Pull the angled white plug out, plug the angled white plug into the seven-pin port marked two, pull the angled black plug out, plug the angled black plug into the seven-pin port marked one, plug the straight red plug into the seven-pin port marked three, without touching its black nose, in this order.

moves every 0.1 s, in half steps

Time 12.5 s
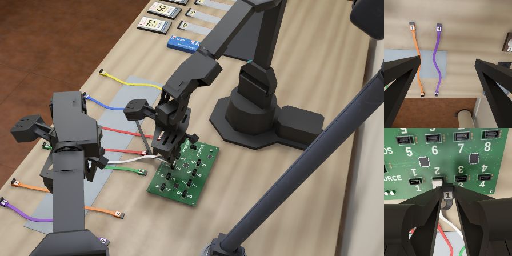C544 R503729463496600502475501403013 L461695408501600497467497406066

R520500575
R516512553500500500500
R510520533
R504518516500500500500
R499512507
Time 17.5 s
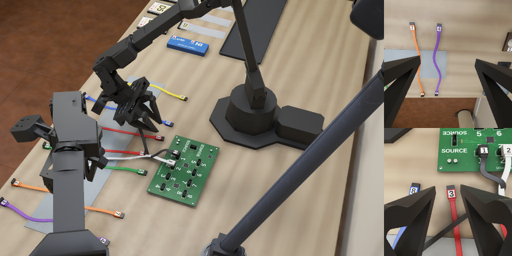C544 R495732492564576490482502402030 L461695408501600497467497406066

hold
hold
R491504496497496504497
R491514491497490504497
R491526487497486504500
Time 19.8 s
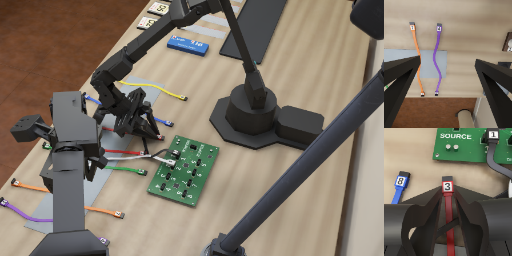C544 R494738491564576494489501401013 L461695408500600497467497406066

R499424476506504533500
R499430462509506543500
R499448449508504550500
R498462438510506554500
R498472431508504554500
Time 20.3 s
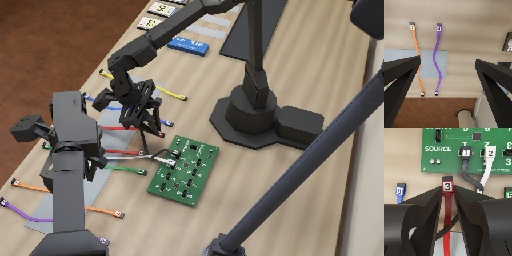C544 R495729483541591496483504401013 L461695408500600497467497406066

R497478428508504554500
R497482425508504554500
R497484423508504554500
R498484422508504554500
R498484422507504553500
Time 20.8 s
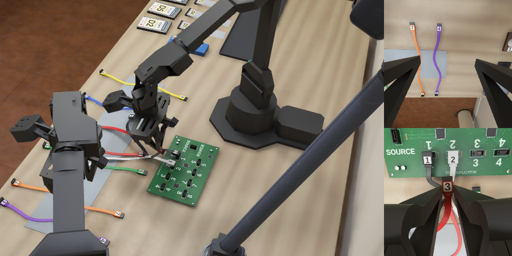C544 R495728469508600502477504403013 L461695408500600497467497406066

R498482427505502549500
R503492436504500543500
R508510446504500534500
R511524461503498523500
R511530474
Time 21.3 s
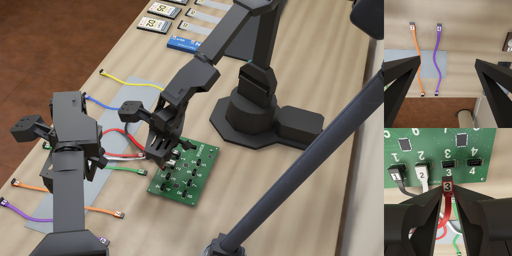C544 R497730458485599506475502403013 L461695408500600497467497406066

R507528487
R502518495
R501510497
R498506496
hold
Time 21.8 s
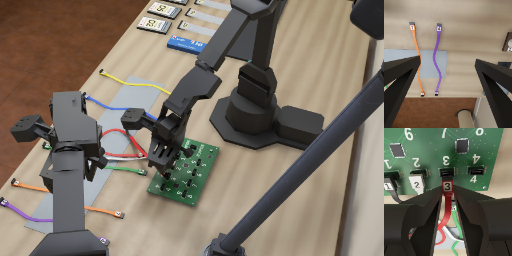C544 R497734457484599506475502403013 L461695408500600497467497406066

hold
hold
hold
R504490494498500501509
R510484493496500502500
R515480490
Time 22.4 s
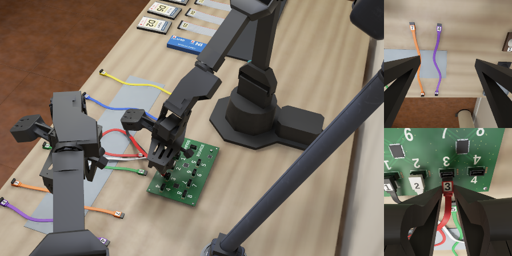C544 R498734457484599506475502403013 L461695408500600497467497406066

R519478488
R520480487496498502509
R519484488
R515494490
R513502491498500501500
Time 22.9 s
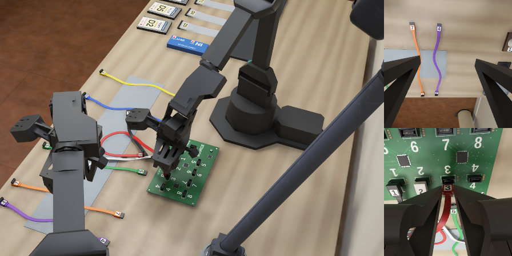C544 R501733457484599506475502403014 L461695408500600497467497406066

R510508493
R506508495500500500500
R507508496
R505506497
hold
hold
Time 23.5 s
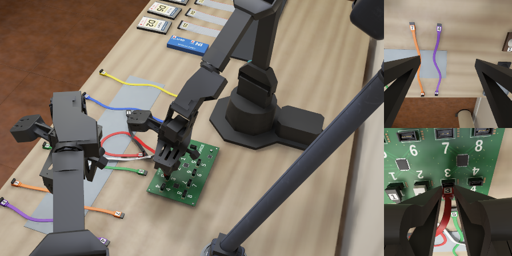C544 R501734456484599506475502403014 L461695408500600497467497406066

R500496496500498500490
R495488496498498501500
R490474494497498504500
R488460490496500505500
R496458488497500511500
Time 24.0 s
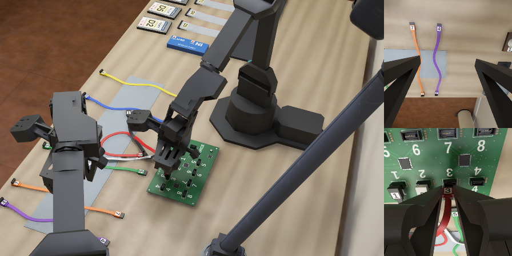C544 R501733457485599507475503403013 L461695408500600497467497406066

R503464487497500515500
R507478487
R509492491
R506500495498498505500
R502502495499500503500
